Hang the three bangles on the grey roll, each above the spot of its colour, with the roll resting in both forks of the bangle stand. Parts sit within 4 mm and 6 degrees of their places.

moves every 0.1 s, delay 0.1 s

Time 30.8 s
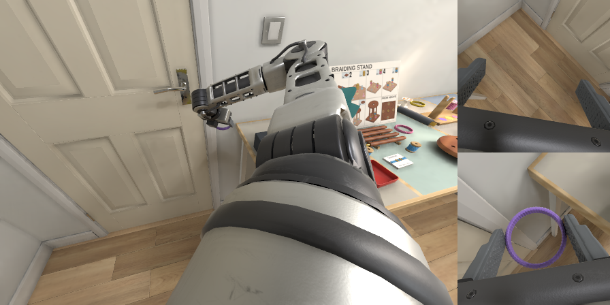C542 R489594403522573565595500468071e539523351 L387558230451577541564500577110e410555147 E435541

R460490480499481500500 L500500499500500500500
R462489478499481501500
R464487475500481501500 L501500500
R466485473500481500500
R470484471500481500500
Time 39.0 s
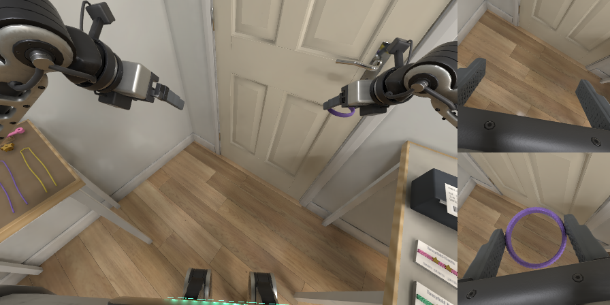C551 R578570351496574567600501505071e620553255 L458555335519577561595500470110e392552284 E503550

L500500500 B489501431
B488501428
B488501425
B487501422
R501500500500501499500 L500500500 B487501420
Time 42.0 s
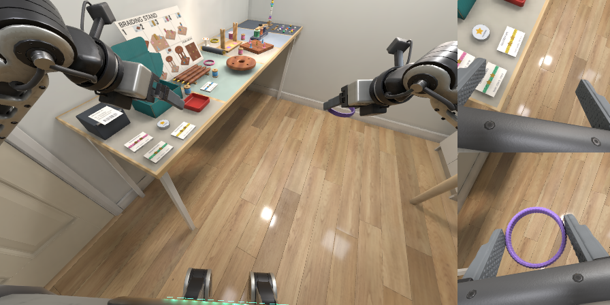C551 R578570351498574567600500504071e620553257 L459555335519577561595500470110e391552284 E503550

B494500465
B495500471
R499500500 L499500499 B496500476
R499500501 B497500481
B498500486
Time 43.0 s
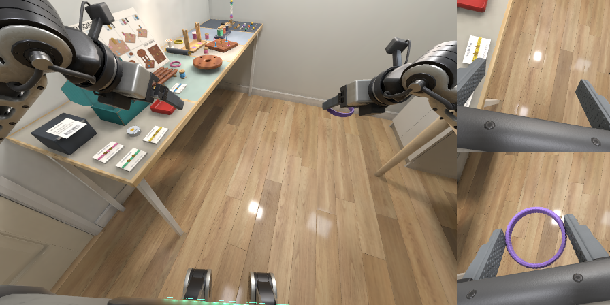C551 R578570351497574567600500505071e619553260 L458555335519577561595500470110e390552283 E503550

B514500497
B519500496
B523500496
B527500495
B530500494
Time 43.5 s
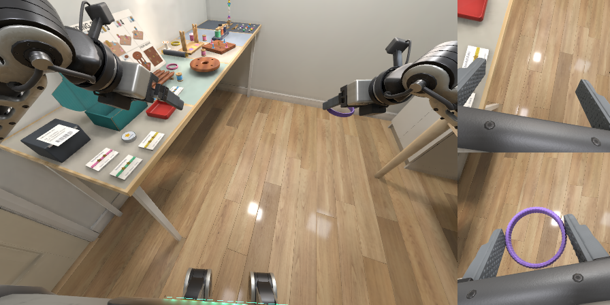C551 R578570351497574567600500505071e619553260 L458555335519577561595500470110e390552284 E503550

B534500493
B538499493
B542499492
B545500491
B548500490
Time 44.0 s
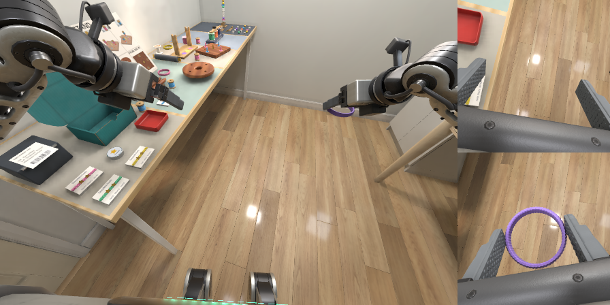C551 R578570351497574567600500505071e619553259 L458555335519577561595500470110e390552282 E503550

B551500490
B555499490
B558499489
B560499488
B563500488
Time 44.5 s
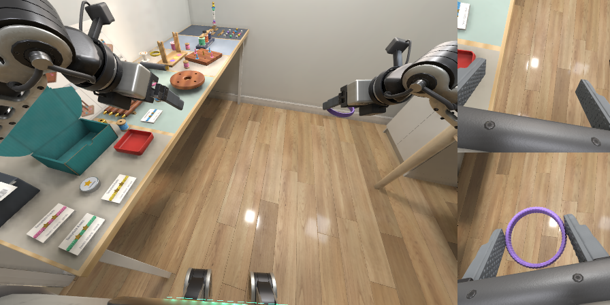C551 R578570351497574567600500505071e619553262 L458555335519577561595500470110e391552286 E503550

B565499488
B567499487
B569499486
B571499486
B573499486
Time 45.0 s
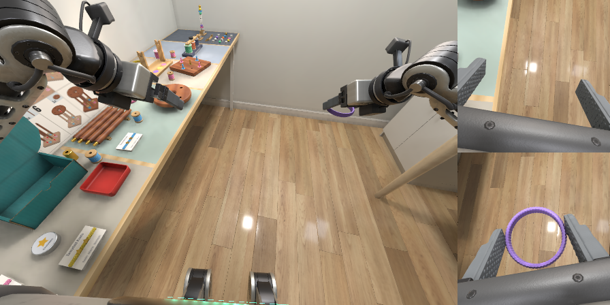C551 R578570351497574567600500505071e620553262 L458555335519577561595500470110e391552287 E503550

B574499486
B575499485
B576499485
B577499485
B577499485
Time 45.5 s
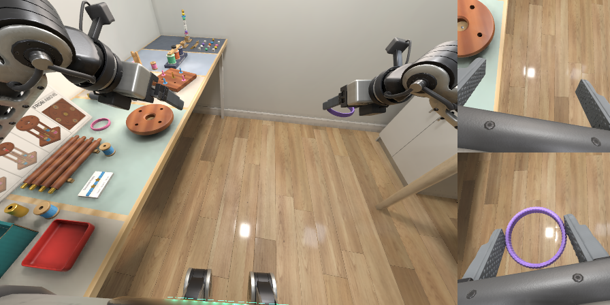C551 R578570351497574567600500505071e620553263 L458555335519577561595500470110e391552287 E503550

B577499485
B577499485
B577499485
B577499485
B576499486
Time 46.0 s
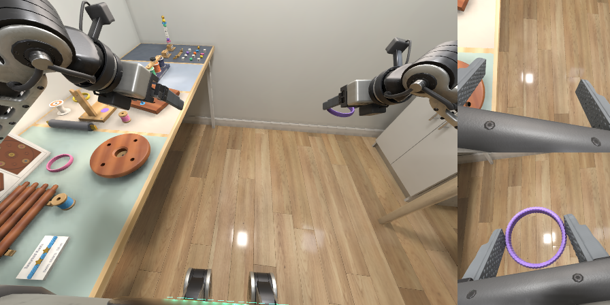C551 R578570351497574567600500505071e620553262 L458555335519577561595500470110e391552287 E503550

B574499486
B573499486
B572499486
B571499486
B569499486
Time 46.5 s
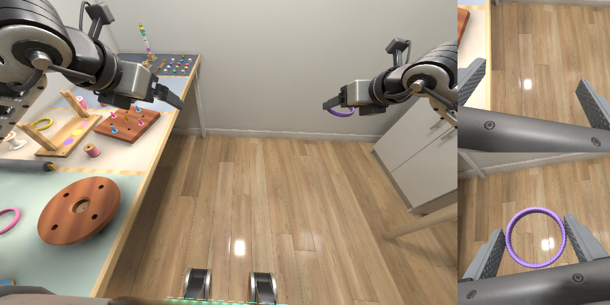C551 R578570351497574567600500505071e620553262 L458555335519577561595500470110e391552286 E503550

B567500487
B564500488
L499500500 B562499488
B559499488
B556499489
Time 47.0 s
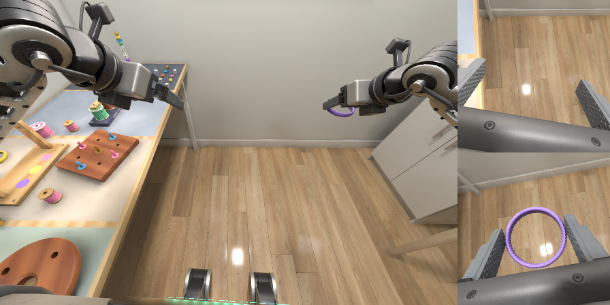C551 R578570351497574567600500505071e619553262 L458555335519577561595500470110e391552285 E503550

B553500490
B551500491
B548500491
B544499491
B540499492
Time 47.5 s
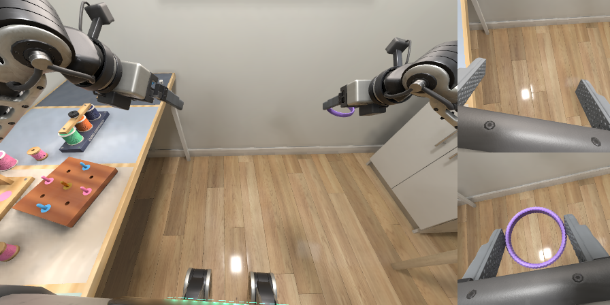C551 R578570351497574567600500505071e619553261 L458555335519577561595500470110e390552284 E503550

B536500493
B533500494
B529500494
B525500495
B521500496
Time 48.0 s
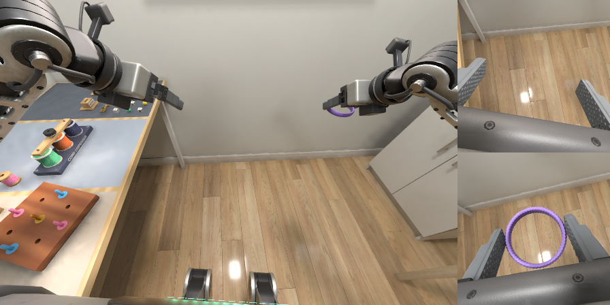C551 R578570351497574567600500505071e619553260 L458555335519577561595500470110e390552283 E503550

B517500497
B512500498
B508500498
B504500499
B502500501
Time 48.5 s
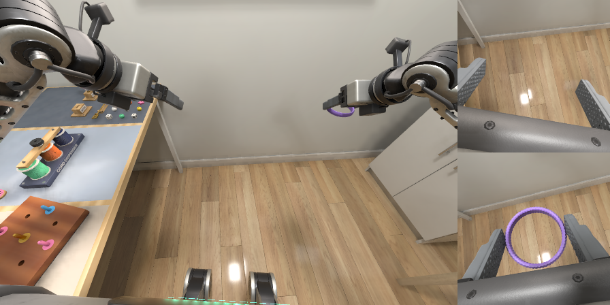C551 R578570351497574567600500505071e619553259 L458555335519577561595500470110e390552282 E503550

B502500506
B503500513
B504500519
B506500525
R499500500 L500500500500499500500 B507500531
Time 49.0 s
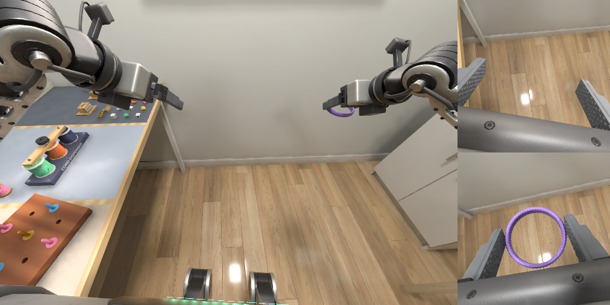C551 R578570351497574567600500505071e619553259 L458555335519577561595500470110e390552282 E503550

B509500538
R499500501 L499500500 B510501544
B511501549
B512501553
B513500558
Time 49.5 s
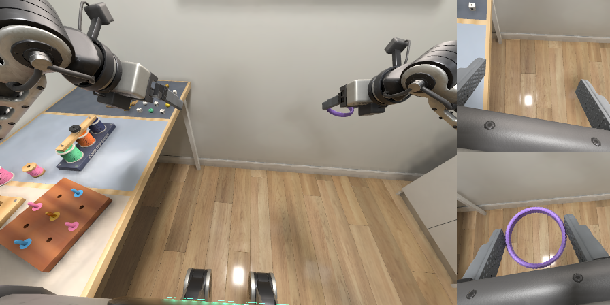C551 R577570351497574567600500505071e618553263 L458555335519577561596500471110e389552280 E503550

R499500500 B514500563
B515501568
B516501572
L499500500 B517501575
B518501577
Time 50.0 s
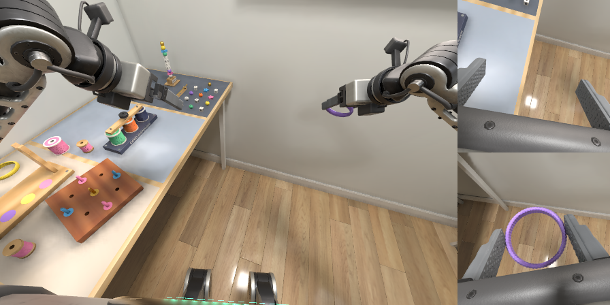C551 R577570351497574567600500505071e618553264 L458555335519577561596500471110e388552280 E503550

B518502580
B518502583
B519502585
L500500499 B519501585
R500500501 B520501586
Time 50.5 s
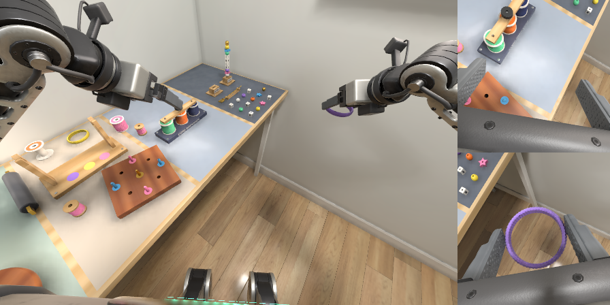C551 R577570351497574567600500505071e619553260 L458555335519577561596500471110e390552282 E503550

B520501587
B520502587
B519502586
B519502584
B518501583
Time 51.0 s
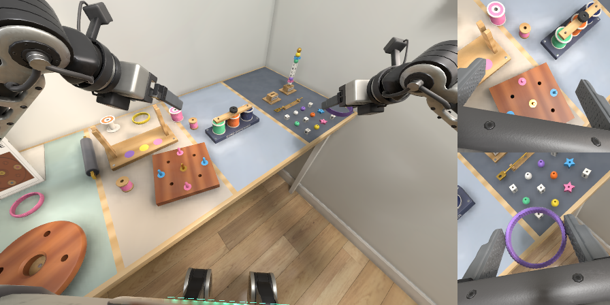C551 R577570352497574567600500505071e617553265 L458555334519577561596500471110e388552279 E503550

B518501581
B517501578
B517501575
B516501572
R500500499 B516501569
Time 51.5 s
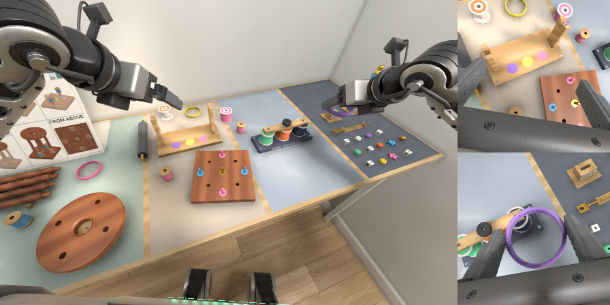C551 R577570352497574567600500505071e618553264 L458555334519577561596500471110e388552280 E503550

B515501565
B514501560
B512501555
B511501549
L501500500 B510500544
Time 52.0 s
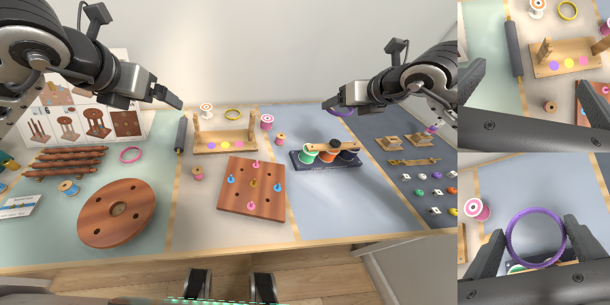C551 R577570351497574567600500505071e619553260 L458555334519577561596500471110e390552282 E503550

R501500500 B509500539
B507500533
B506500527
R500499499 L500500500 B504500520
R501500499 B503500514
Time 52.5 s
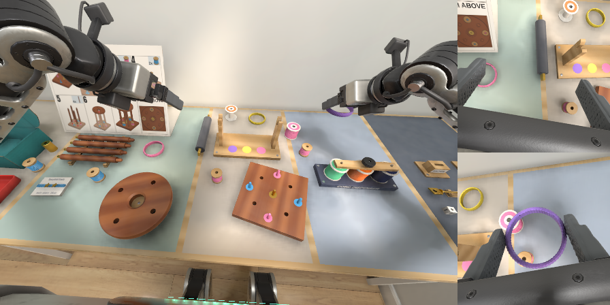C551 R577570352497574567600500505071e619553260 L458555335519577561596500471110e390552282 E503550

L501500500 B502500508
R501500499
hold
hold
hold
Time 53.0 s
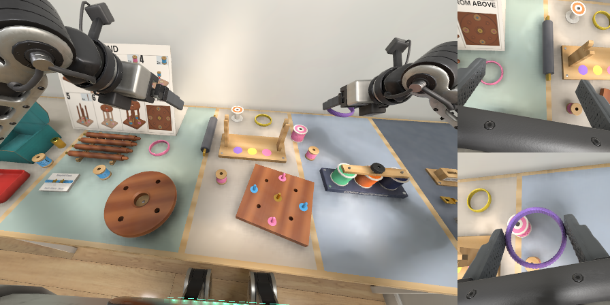C551 R578570351497574567600500505071e619553259 L458555335519577561596500471110e390552282 E503550

hold
L504507503496499501495
L509515506491498502485
L514523509487497503500
L517528511484496503490e522494522
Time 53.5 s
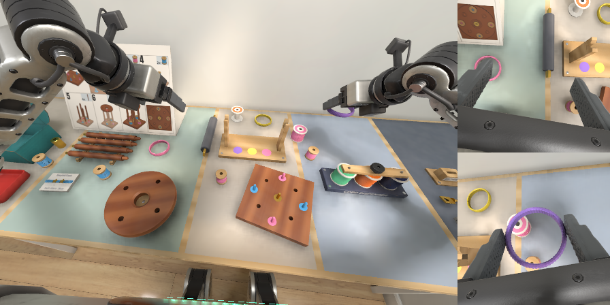C551 R578570351497574567600500505071e619553259 L462561337515584553596499473095e396554287 E503550

L519530512482496504500e519487522
L519530512482496504490e522486522
L519530512482495504500e526491521
L519530512482495504490e528491520
L519530512482496503500
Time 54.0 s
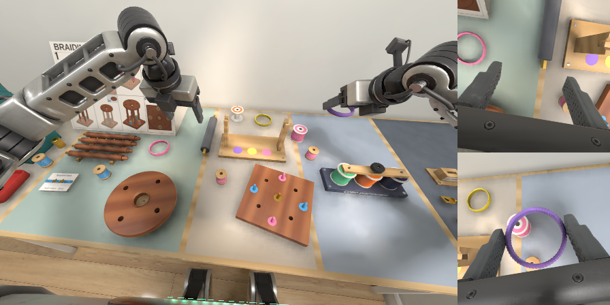C551 R578570351497574567600500505071e619553259 L472577343505597523598499482065e409548299 E503550

L518530511483496503495
L516533509486496503500
L512533507490497503500
L506529504495498501500
L501521502
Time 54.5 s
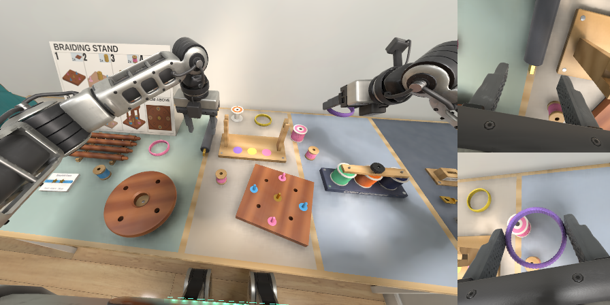C551 R578570351497574567600500505071e619553259 L479594348500600500599500488060e423551304 E503550

L499512500500500500500
hold
hold
hold
L500507500500500499491
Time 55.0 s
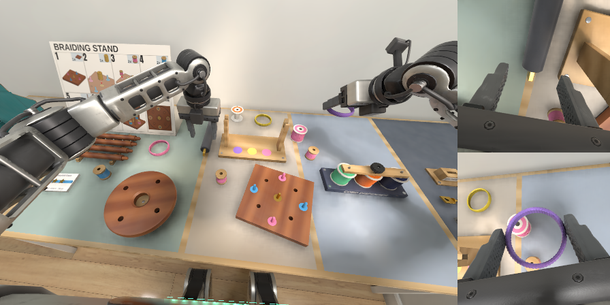C551 R578570351497574567600500505071e619553259 L479597348500600500599500488060e423552303 E503550

L501515500500500499485
L500522500500500500500
L500525500
L500523500
L501518500
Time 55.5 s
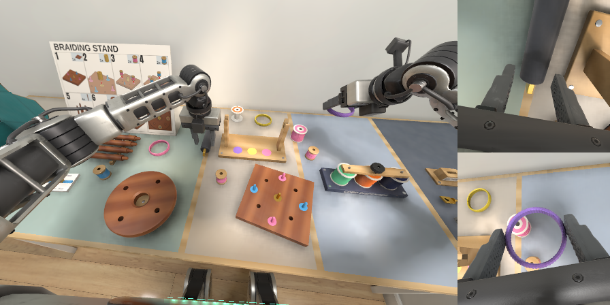C551 R578570351497574567600500505071e619553259 L479608348500600500599500488045e424557302 E503550

L500512500
L500509499
L500505500
hold
hold
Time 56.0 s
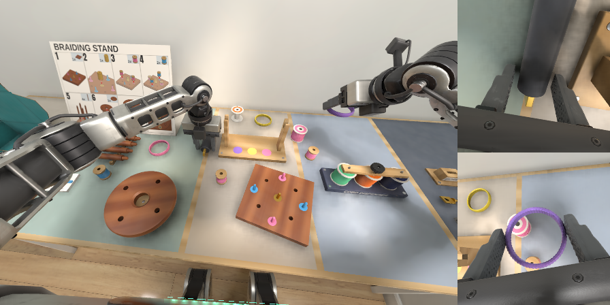C551 R578570351497574567600500505071e619553259 L479612348500600500599500488045e424558301 E503550

L500500500500500500460
L500500500500500500460
L500500500500500500467
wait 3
R491500502499500504500 L500490500
R481500504497500509500 L499479500
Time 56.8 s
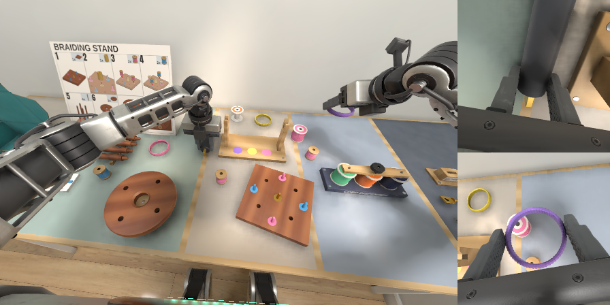C551 R577570351497574567600500505071e619553260 L479611348500600500599500488033e424558301 E503550

R470499507495500513500 L497465500501502501500
R464498509494500516500 L494457500502504502500
R460498509494500518500 L487458502504509504500
R460499509494500519500 L479467502506514507500
R460498510494500519500 L476476502506516508500
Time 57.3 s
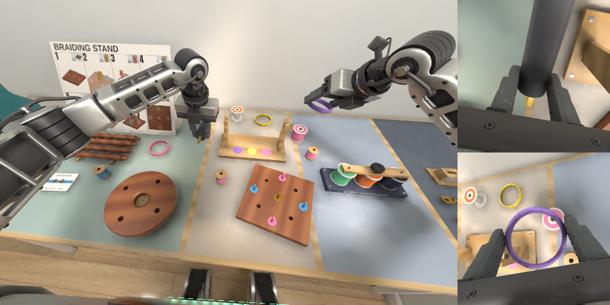C551 R560570355476577559596528503071e610558270 L475593348496600504597505478033e419549303 E503550

R460498510494500518500 L476481503507517508500e482483497
R460498509494500518500 L476483503507517508500e480480496
R461497509494500518500 L476484503507516509500e481482495
R461497509494500519500 L477484503506516508500
R461497510494500519500 L477483503506516508500
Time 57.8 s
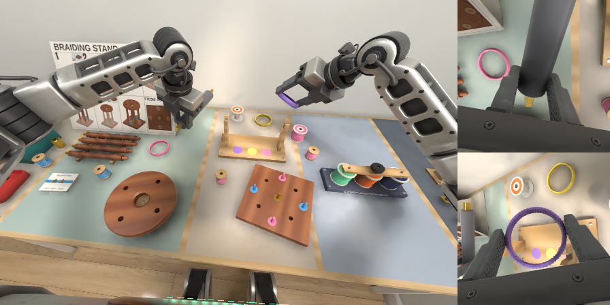C551 R538568361450570551581559498071e599563279 L462583349484597520584524452033e409540301 E503550

R460497510494500518500 L476483503507516508500
R461496509495500518500 L477483503507516508500
R461496509494501518500 L477483503507516508500
R462496509494501518500 L478483502507516508500
R461496510494500518500 L478483503507517508500
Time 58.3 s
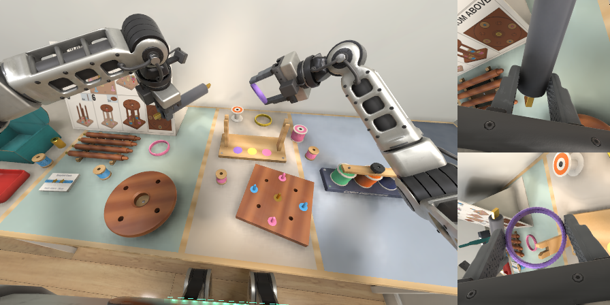C551 R517567366429555544557582490071e586569285 L450574351479590537561542433033e398535294 E503550

R462496510494500518500 L478483503506517508500
R462495510494500518500 L478483503506516508500
R462495509494500519500 L479483503507515508500
R461495508494500518500 L483486502506512506500
R462496505495501517500 L488490501504509504500
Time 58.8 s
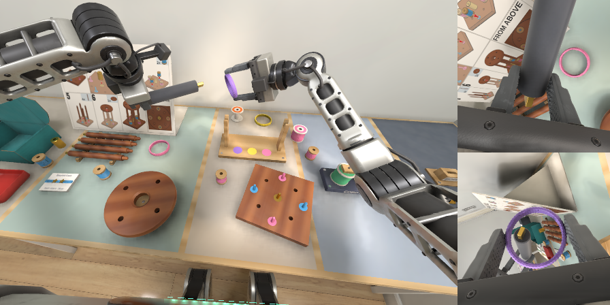C551 R497564371413532538526594480071e570572289 L438565352479582554532558425033e388531285 E503550

R469497500496501513500 L494494501502505502500
R478499496497500508500
R489499497 L500500500
hold
hold
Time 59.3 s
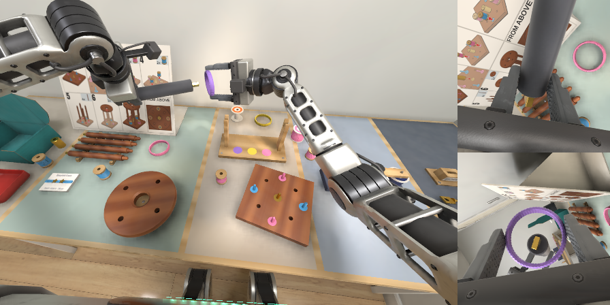C551 R484563371409520537510596474071e563575288 L436563353481580557526560425033e387531283 E503550

R501500500500500500500
hold
R500500500
R495500498
R487499494500500501500
R477498490
R467498488500501501500e482505497
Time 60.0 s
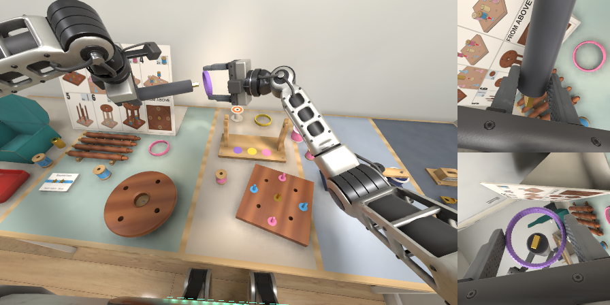C551 R481563369409519537510596474071e561576288 L436563353480580557526560425033e387531283 E503550

R460500486
R457500485
R457501485
R458501485
R458501485
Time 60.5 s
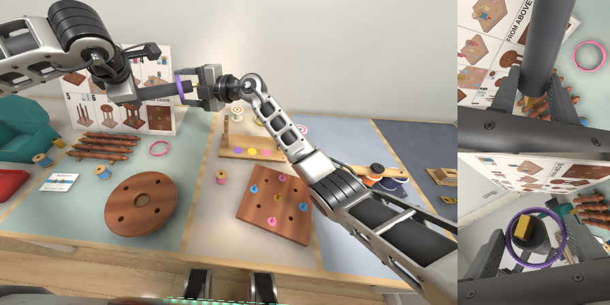C551 R457563361409519538509596474071e549577287 L436563353480580557526560425033e387531283 E503550

R459501486
R465502488
R475504491
R485505494
R494505498
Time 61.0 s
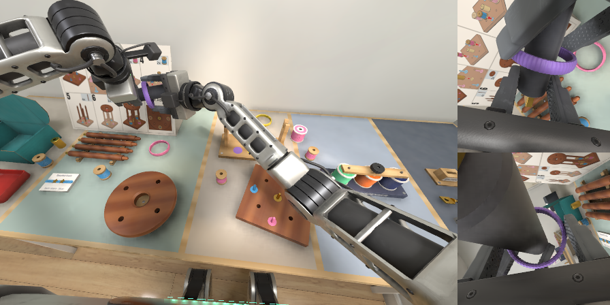C551 R441564356409519538509596474071e539576285 L436563353481580557526560425033e387531283 E503550

R499504500500500500529
hold
hold
hold
hold
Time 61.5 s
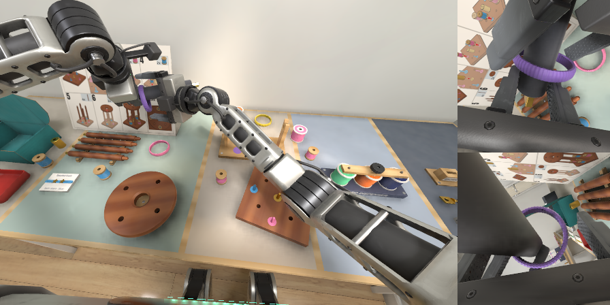C551 R441566356409519538509596474100e539576285 L436563353481580557526560425033e387531283 E503550

hold
hold
R508499496
R518497493
R531494488
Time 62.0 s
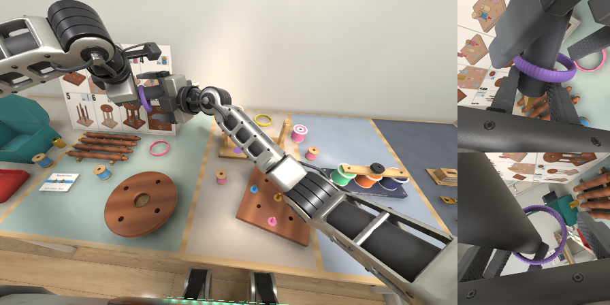C551 R444565354409519538509596474100e542578284 L436563353481580557526560425033e387531283 E503550

R539492486501499499500
R543493492505497495500
R542494501509495491500
R538496508511494488500
R534498511512494488500
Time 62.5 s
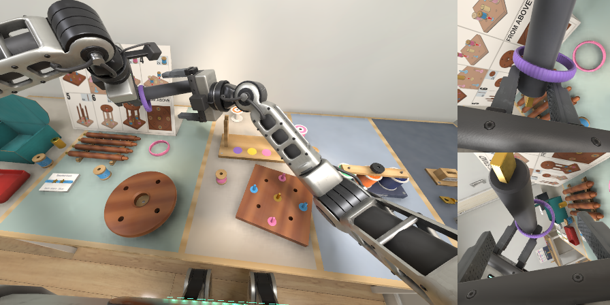C551 R465562352410525535522597486100e559579285 L436563353481580557526560425033e386531283 E503550

R531498513512493488500
R531499513512493487500
R531500513512494487500
R531501513512494487500
R530503514512494487500
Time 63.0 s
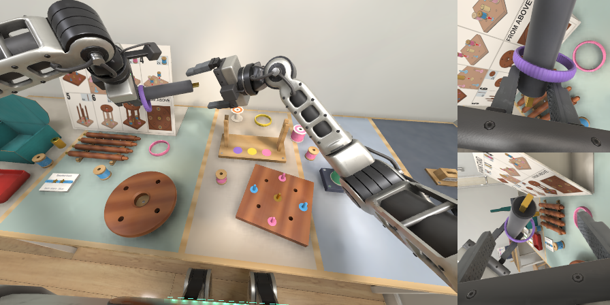C551 R482562359413539532544589511100e570571290 L436563353481580557526560425033e387531283 E503550

R530505514512494488500
R531508514512494488500
R531510514513493487500
R531512514513493487500
R531515514512494487500
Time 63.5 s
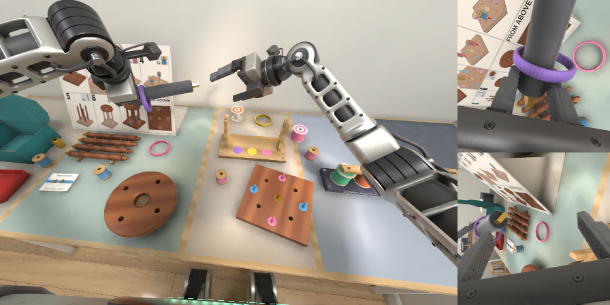C551 R499566366420551532560572536100e577565291 L436563353481580557526560425033e387531283 E503550

R532517514512494487500
R531520514512494487500e508498498
R531522514512494487500e507500497
R531524514512494488500
R532526514512494488500
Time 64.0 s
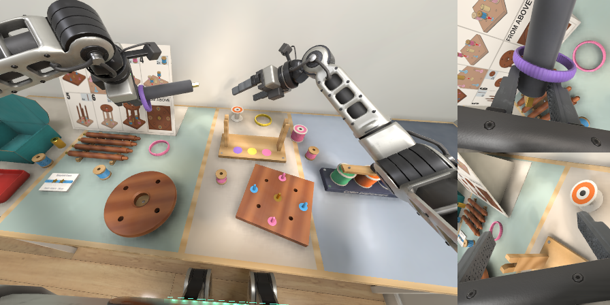C551 R516577374429561536568546557100e582563290 L436563353481580557526560425033e387531283 E503550

R531528514513494487500
R531528515513494487500
R531528515512494487500
R531528514512494487500
R530526513512494488500
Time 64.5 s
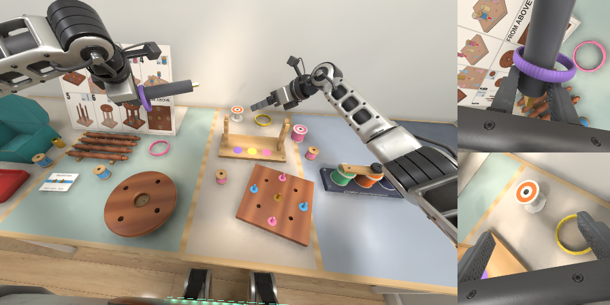C551 R532592381440567543568515572100e585564289 L436563353481580557526560425033e387531283 E503550

R524521511509496491500
R517514508506497493500
R508507504504498496500
hold
hold
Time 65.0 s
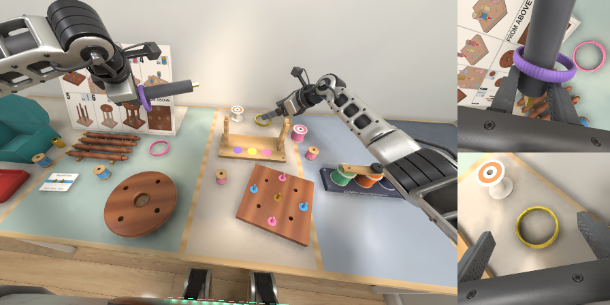C551 R540599385445568547565500576100e585564288 L436563353481580557526560425033e387531283 E503550

hold
R498505502500504500496
R495512503500508500492
R491520505499509500500
R490524507499509500500
